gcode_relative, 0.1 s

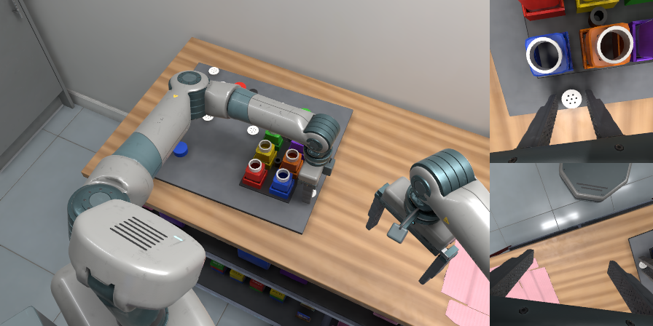R 509 -116 1098, 0 0 -100, 0 100 0, 128. L 582 190 831, 0 0 -100, 87 50 0, 48. Base. Camera 68 -253 1958, 31 46 -83, 81 -59 -2

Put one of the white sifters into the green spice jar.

T2 G91 G1 X0.2 Y1.0 Z-0.2 A0.0 B0.0 C0.0 S29.0
